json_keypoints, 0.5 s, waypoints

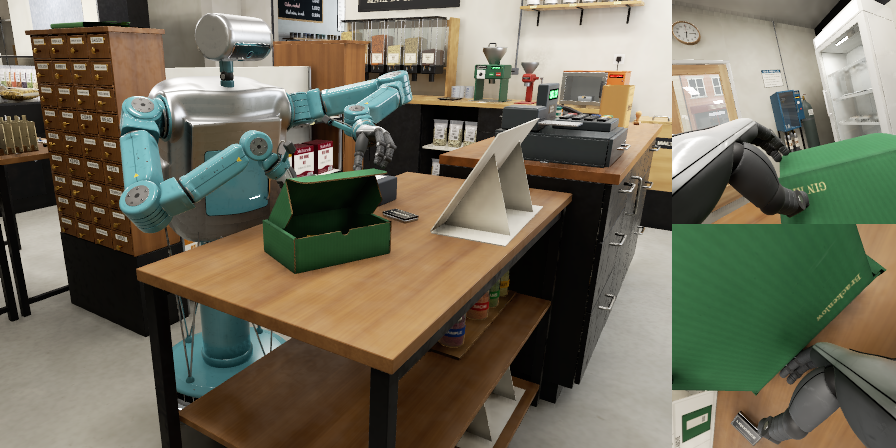R 490 80 98, 19 96 -20, 13 -22 -97, 63, tips 15 8 124, 21 86 126, 4 86 125. L 618 98 197, 47 -54 -70, -87 -12 -49, 56, tips 15 -11 124, 21 -82 125, 4 -82 125. Base. Camera 1512 -651 425, -77 57 -30, 59 81 0
{"right": {"points": [467.8, -35.6, 122.2, 485.0, 89.1, 138.5, 495.6, 70.6, 58.5], "thumb": [15.3, 8.0, 124.3], "index": [21.1, 85.8, 125.5], "middle": [4.3, 85.9, 125.0]}, "left": {"points": [562.0, 162.5, 281.0, 585.2, 93.8, 178.2, 650.7, 102.5, 214.9], "thumb": [15.4, -11.3, 124.1], "index": [21.2, -81.7, 125.4], "middle": [4.1, -82.2, 124.9]}, "base": [0.0, 0.0, 0.000]}

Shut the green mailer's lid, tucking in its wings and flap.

{"right": {"points": [468.6, -36.2, 122.1, 485.8, 88.5, 138.5, 496.5, 70.1, 58.5], "thumb": [15.4, 8.0, 124.3], "middle": [4.3, 85.2, 125.6]}, "left": {"points": [599.8, 151.5, 284.2, 585.9, 92.0, 174.2, 658.3, 85.5, 194.5], "thumb": [15.1, -11.3, 124.2], "index": [21.2, -81.5, 125.4], "middle": [4.1, -82.3, 124.9]}}
